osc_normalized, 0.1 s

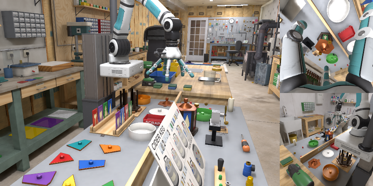R 450 -261 336, 1 0 -100, 2 100 0, 157, tips 0 -86 147, 113 -36 129, 51 70 147, -51 70 147, -113 -36 129. Base. Camera 645 -1426 554, -29 92 -26, 95 30 1

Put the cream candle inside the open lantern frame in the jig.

[0.076, 0.107, -0.038, 0.007, -0.009, -0.051, -0.77, 0.000, 0.020, 0.000, 0.000, 0.000, 0.000, -0.012, -0.018, 0.001, 0.012, -0.018, 0.001, 0.000, 0.000, 0.000, 0.000, 0.000, 0.000]
